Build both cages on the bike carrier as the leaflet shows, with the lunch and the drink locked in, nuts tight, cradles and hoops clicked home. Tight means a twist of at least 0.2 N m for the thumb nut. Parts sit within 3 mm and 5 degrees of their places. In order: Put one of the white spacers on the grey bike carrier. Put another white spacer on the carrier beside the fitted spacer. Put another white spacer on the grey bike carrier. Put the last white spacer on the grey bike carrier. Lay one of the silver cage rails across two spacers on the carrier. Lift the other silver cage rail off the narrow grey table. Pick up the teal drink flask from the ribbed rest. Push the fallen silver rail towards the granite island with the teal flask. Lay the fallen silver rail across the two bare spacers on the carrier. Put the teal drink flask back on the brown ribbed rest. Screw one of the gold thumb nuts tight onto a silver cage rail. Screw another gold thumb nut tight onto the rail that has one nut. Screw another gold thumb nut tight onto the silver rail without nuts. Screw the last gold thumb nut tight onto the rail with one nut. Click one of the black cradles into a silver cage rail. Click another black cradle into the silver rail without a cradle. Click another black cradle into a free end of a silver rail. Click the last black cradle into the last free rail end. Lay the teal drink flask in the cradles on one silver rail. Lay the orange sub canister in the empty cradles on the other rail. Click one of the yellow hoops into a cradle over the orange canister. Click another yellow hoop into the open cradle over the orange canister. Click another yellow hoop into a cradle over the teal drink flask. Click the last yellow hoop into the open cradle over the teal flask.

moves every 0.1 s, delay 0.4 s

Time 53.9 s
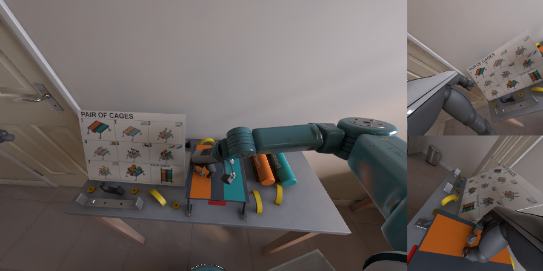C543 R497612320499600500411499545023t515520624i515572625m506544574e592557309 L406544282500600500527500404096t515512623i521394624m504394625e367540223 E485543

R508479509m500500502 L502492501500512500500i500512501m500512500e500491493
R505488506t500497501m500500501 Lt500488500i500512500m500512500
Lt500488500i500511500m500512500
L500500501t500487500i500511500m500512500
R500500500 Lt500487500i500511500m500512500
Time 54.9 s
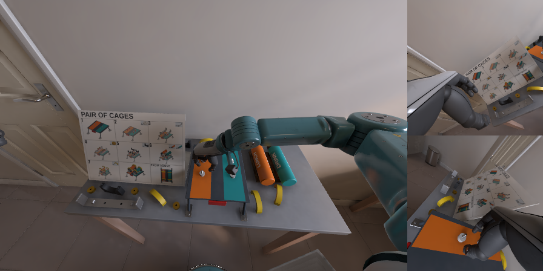C543 R499605322499600500411499545020t515523624i515571625m506543574e594553309 L407541282500600500515500401049t515485624i521421626m504421625e367538221 E485543

Lt500497500m500503500
Lt500497500
Lt501491498i500508498m500504499
R501495501 L502497501500504500500t500497499i500502499m500501499
R504486504 L505491504499510500500t499500500i500499500m500501500e501495506
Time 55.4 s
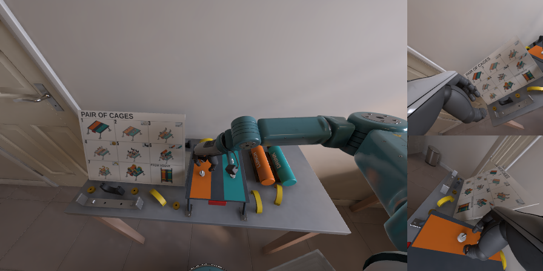C543 R499605322499600500411499545020t515523624i515571625m506543574e594553309 L407541282500600500516500401025t515474624i521434626m504433625e367538221 E485543

R512477512 L508489507498514500500t499503501m500499501e502492510
R521473521 L511492508497517500500
R528474528 L513498508497519500500
R530476530500500499500 L513502508497519500500
R531477531 L513505507497518501500
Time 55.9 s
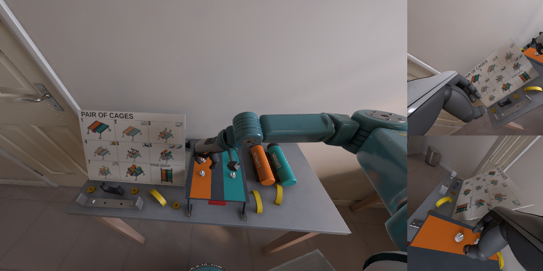C543 R502600325499600500411499545020t515523624i515571625m506543574e597550308 L409538284500600498503498400021t515471624i521436625m504435625e367536224 E485543

R531478531 L513507506497518501500
R527483527 L513510505497519501500
R520487520 L512513505497519501500
R512492512 L512516504497518501500
R505497506 L512519504497518502500
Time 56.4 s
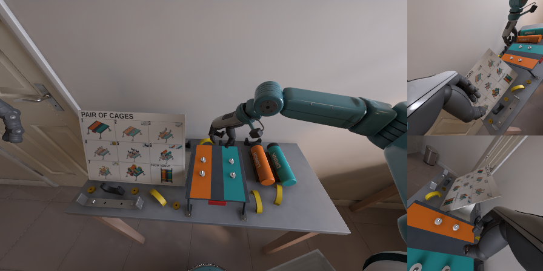C543 R517587341499600500411500545020t515523624i515571625m506543574e605543302 L416540288498600493469493405022t515471624i521435625m504435626e369538232 E485543

L512522503498519502500
L513525503498519502500
L513528504498519502500
L513531504498518502500
L513535504498518502500
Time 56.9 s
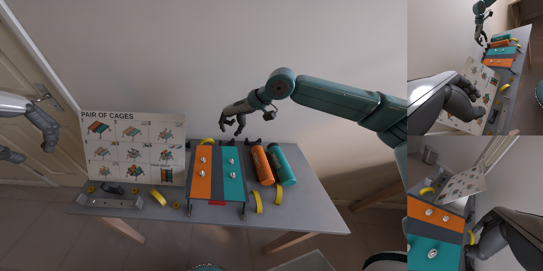C543 R523583347500600500411500545020t515523624i515571625m506543574e607542301 L422549290492599489439487422022t515471624i521435625m504435626e371543238 E485543

L514537504498519503500
L513540505498519503500
L514543506499518502500
L514545506499518502500
L513547506500519502500e509519506
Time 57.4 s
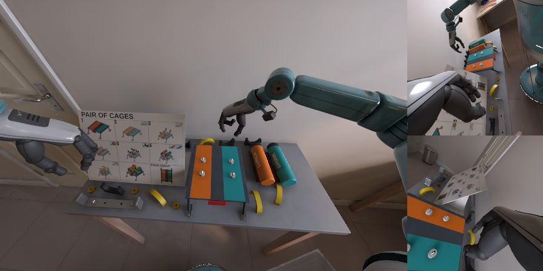C543 R523584347500600500411500545020t515523624i515571625m506543574e607542301 L429566292484598490416481449022t515471624i521435625m504435626e374552243 E485543

L513549506500519502500
L512551506500518502500
L511552506500518502500
L509551505500519501500
L507545504501518501500
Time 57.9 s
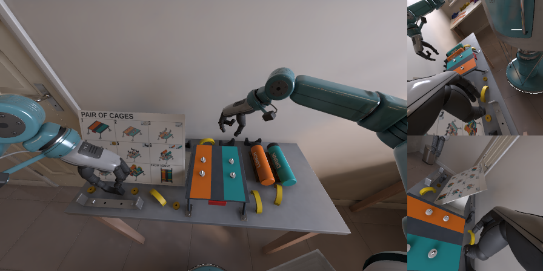C543 R523584347500600500411500545020t515523624i515571625m506543574e607542301 L436591295477597495405476481022t515471624i521435625m504435626e379563247 E485543

L504536502501514500500
L502523501500509500500
L500509500500504500500
L500501500
hold
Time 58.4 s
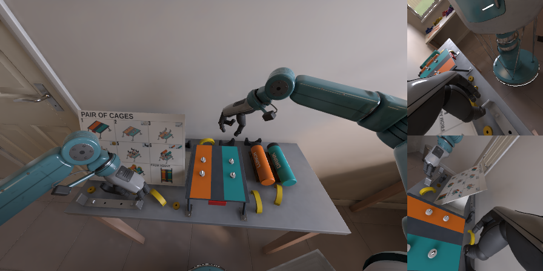C543 R523583347500600500411500545020t515523624i515571625m506543574e607542301 L440616298474597503404474511022t515471624i521435625m504435626e386574249 E485543

hold
L500507501
L500515501
L500520500
L500519499t500497500i500503500m500503500
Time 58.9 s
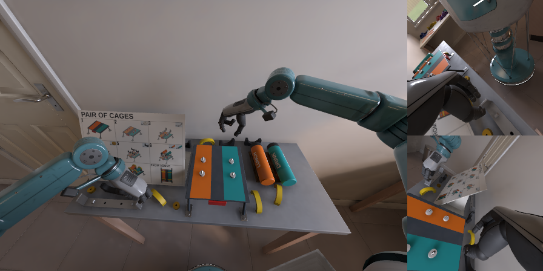C543 R523584347500600500411500545020t515523624i515571625m506543574e607542301 L440618298475597504405474515022t515471624i521435625m504435626e386575249 E485543

L500515500t501495499i500503499m500502499
L499510500t501485496i500509498m500506498
L500505500t500496499i500502499m500502499
Lt501490497i500506498m500504499
L500500500t499507502i500497501m500499501
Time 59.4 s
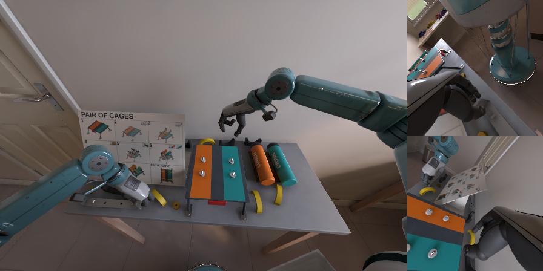C543 R523584347500600500411500545020t515523624i515571625m506543574e607542301 L440627298475597504404474515018t515469624i521437625m504436626e388578247 E485543

Lt499504502i500498502m500501501
Lt499507502i500495502m500503501
Lm500504500
Lm500505500
Li500499500m500505500
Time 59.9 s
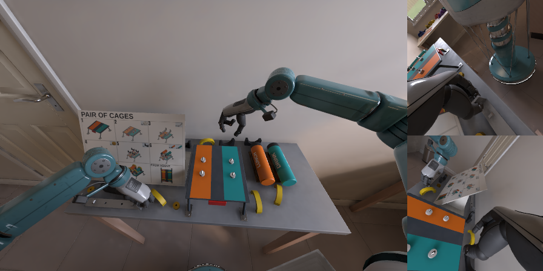C543 R523584347500600500411500545020t515523624i515571625m506543574e607542301 L440628298475597504404474515011t515465624i521440625m504439625e388578247 E485543

Lt500498500i500502500m500500499
Lt502481494i499513496m500505497
Lt505464483i499525490m500510494
Lt507456473i499530484m501515492
Lt506461475i498525486m501515492
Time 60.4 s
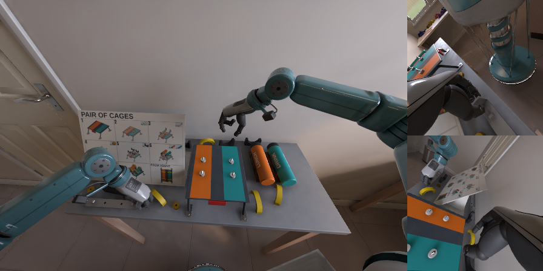C543 R523584347500600500411500545020t515523624i515571625m506543574e607542301 L440628298475597504404474515012t515468624i521437626m504445625e388578247 E485543

Lm501515492
Lt505461475m500516491
hold
hold
L500487500500502501500
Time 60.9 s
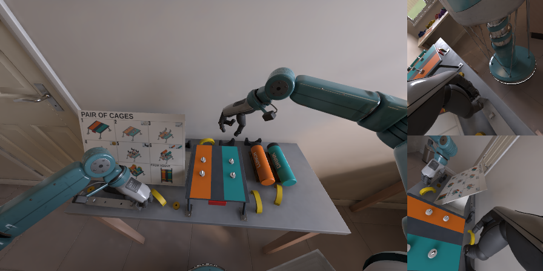C543 R523584347500600500411500545020t515523624i515571625m506543574e607542301 L440628298475597504404475515000t517460622i521445623m506446624e388578247 E485543

L501474500500504501500
L502462500501506500500
L502455499500507500500
L503451498500509501500
L504451498500510501500
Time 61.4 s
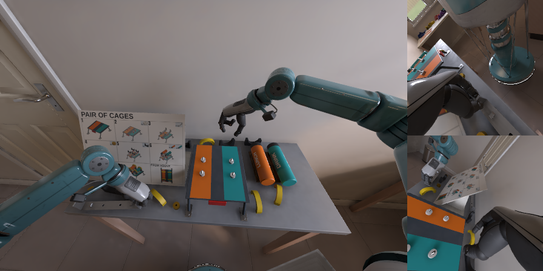C543 R523584347500600500411500545020t515523624i515571625m506543574e607542301 L440623298475597505405474517000t516460623i520445623m502448623e387576248 E485543

L506453498500510501500
L507453497499511501500e504475519
L509453496499512501500e501465519
L511454495500513500500t504460474e501457517
L514455493500514500500e504457516
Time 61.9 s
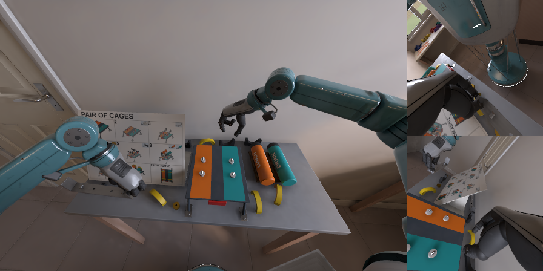C543 R523584347500600500411500545020t515523624i515571625m506543574e607542301 L442598298476597509409474532000t516460623i520445623m502448623e387567256 E485543

L516456492500515500500e509459516
L519459491500516501500e513460516
L522462490500517501500e516459515
L524466489499518500500e518464514
L525471489499518500500e521473514
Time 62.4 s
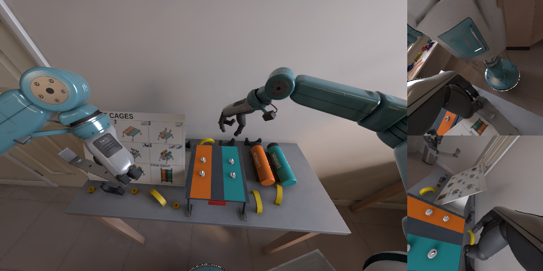C543 R523583347500600500411500545020t515523624i515571625m506543574e607542301 L449573295479597515420474554000t516460623i520445623m502448623e389546265 E485543

L526476489500518501500e524473513
L528479489501518500500e524474511
L528482490500518500500e526482512
L528486492500518500500t503461475e530486513
L528489494500518500500e530482510
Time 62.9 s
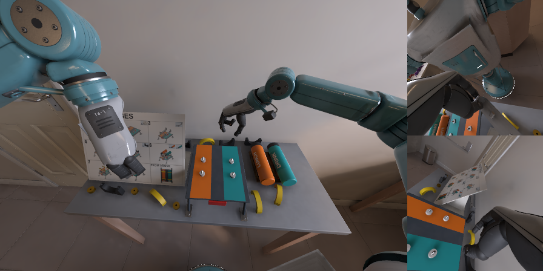C543 R523583347500600500411500545020t515523624i515571625m506543574e607542301 L462556289485597520442475578000t516460623i520445623m502448623e399528272 E485543

L529492495501518500500e528477506
L528495498501518500500e530477504
L528499502501519500500e531482504
L527506508500518500500e532489505
L525513513500517500500e530492504
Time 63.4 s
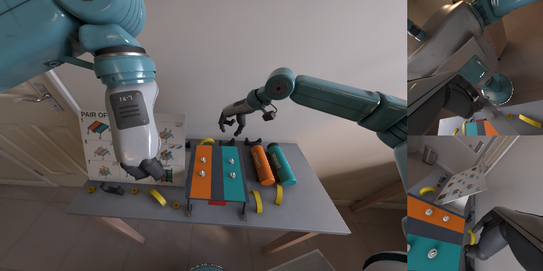C543 R523584347500600500411500545020t515523624i515571625m506543574e607542301 L477549285493597524471475592000t515460623i520445623m502448623e414518278 E485543

L521523517501516500500e528496504
L517533520501513500500t503461475m503515491e523501504
R500500500 L512539520501509500500e517510506
L508542517501507500500e512518508
L505545512501505500500e507528509
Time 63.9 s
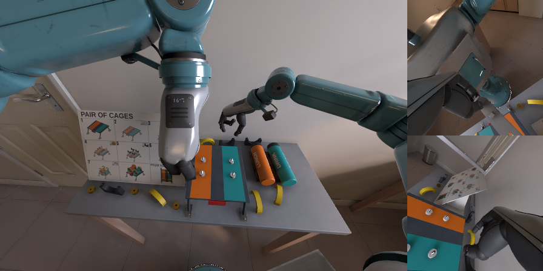C543 R523583347500600500411500545020t515523624i515571625m506543574e607542301 L491554290500597525503475597000t515460622i520445623m502448623e431512280 E485543

L503546510t502461475i499523488m500515492e503530508
L501546507501501499500e501526506
L500545504501501500500e501528505
L500537502501501500500t504461475i499523487m503517490e500530504
L501527501
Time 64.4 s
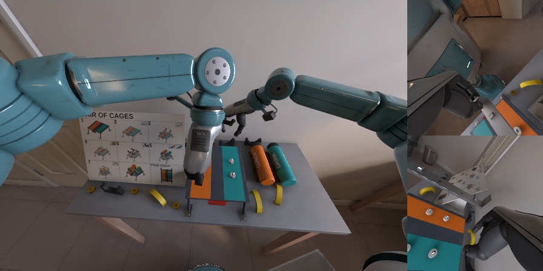C543 R523583347500600500411500545020t515523624i515571625m506543574e607542301 L496578299503597524514476596000t515460622i520446623m505446624e437523284 E485543

L500514501
hold
hold
hold
L500501500
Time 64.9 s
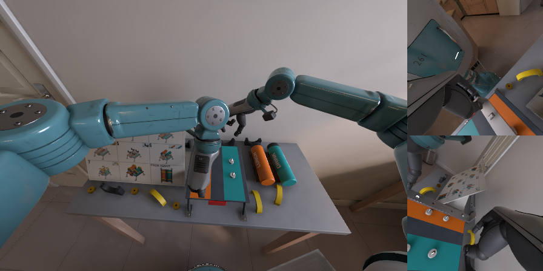C543 R523583347500600500411500545020t515523624i515571625m506543574e607542301 L496595300504597524515475596000t514460622i520446623m504446624e437536286 E485543

L500503500e498507500
L500504500e500511501
L500504500e499511500
L501505500500499499500
L501505500
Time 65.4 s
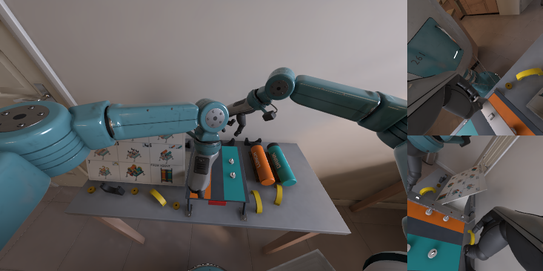C543 R523583347500600500411500545020t515523624i515571625m506543574e607542301 L496596300504597525515475596000t514460622i520446623m504446624e437537286 E485543

L500505500500500500500
L500504500500500500500
L500503500
L500503500500500500500
L500503500
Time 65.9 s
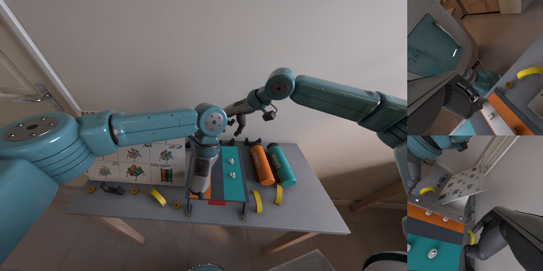C543 R523584347500600500411500545020t515523624i515571625m506543574e607542301 L496599300504597524514476596000t514460622i520446623m504446624e437541286 E485543

L500503500
L500504500
L500505500
L500505501
L500505501
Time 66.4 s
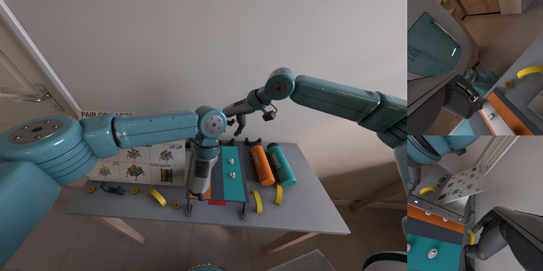C543 R523584347500600500411500545020t515523624i515571625m506543574e607542301 L496601300504597523514477596000t514460622i520446623m504446624e437543286 E485543

L500505500
L500505500
L500505500
hold
hold
